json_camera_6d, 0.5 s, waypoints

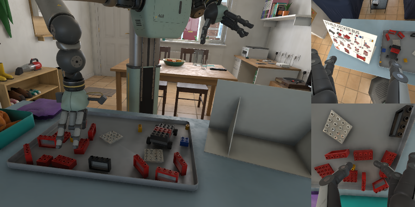R -255 89 617, -6 92 38, 5 38 -92, 51, tips 0 -35 145, 23 103 129, 0 34 147, -23 102 130. L 254 -255 704, 15 95 -27, -99 16 3, 126, tips 0 76 145, 23 -103 129, 0 -74 147, -23 -103 129. Base. Camera 410, 6 -92 -38
{"right": {"position": [-0.255, 0.089, 0.617], "rotation": [0.997, 0.033, 0.065, 0.047, 0.384, -0.922], "gripper": 0.051, "thumb": [0.000, -0.035, 0.145], "index": [0.023, 0.103, 0.129], "middle": [0.000, 0.034, 0.147], "ring": [-0.023, 0.102, 0.130]}, "left": {"position": [0.254, -0.255, 0.704], "rotation": [-0.071, -0.263, -0.962, -0.987, 0.159, 0.029], "gripper": 0.126, "thumb": [0.000, 0.076, 0.145], "index": [0.023, -0.103, 0.129], "middle": [0.000, -0.074, 0.147], "ring": [-0.023, -0.103, 0.129]}, "base": [0.000, 0.000, 0.000]}

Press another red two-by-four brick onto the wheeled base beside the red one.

{"right": {"position": [-0.257, 0.124, 0.629], "rotation": [0.998, 0.044, 0.053, 0.032, 0.384, -0.923], "gripper": 0.051, "thumb": [0.000, -0.036, 0.145], "index": [0.023, 0.102, 0.129], "middle": [0.000, 0.034, 0.147], "ring": [-0.023, 0.101, 0.130]}, "left": {"position": [0.254, -0.255, 0.704], "rotation": [-0.071, -0.263, -0.962, -0.987, 0.159, 0.029], "gripper": 0.126, "thumb": [0.000, 0.076, 0.145], "index": [0.023, -0.102, 0.129], "middle": [0.000, -0.074, 0.147], "ring": [-0.023, -0.102, 0.129]}, "base": [0.000, 0.000, 0.000]}
